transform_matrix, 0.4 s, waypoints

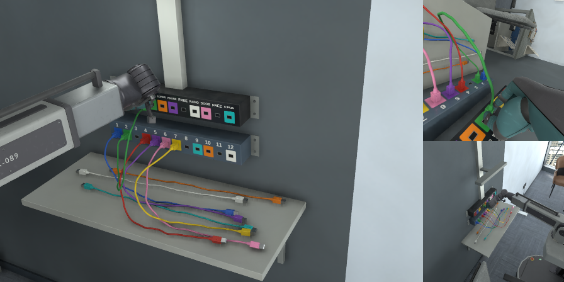R 780 15 276, 88 7 -48, -21 94 -25, 0, tips 21 42 119, 15 64 122, 7 32 70, -8 29 64, -17 31 56. Base. Camera -254 -810 820, 76 45 -46, 49 -87 -5
matrix: -0.435 -0.209 0.876 0.780 -0.321 0.945 0.066 0.015 -0.841 -0.252 -0.478 0.276; gripper: 0.000; thumb: 0.021 0.042 0.119; index: 0.015 0.064 0.122; middle: 0.007 0.032 0.070; ring: -0.008 0.029 0.064; little: -0.017 0.031 0.056
base: 0.000 0.000 0.000

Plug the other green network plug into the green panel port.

matrix: -0.434 -0.207 0.877 0.787 -0.321 0.945 0.064 0.015 -0.842 -0.253 -0.476 0.276; thumb: 0.019 0.065 0.107; index: 0.021 0.034 0.112; ring: -0.008 0.029 0.063; little: -0.016 0.031 0.057
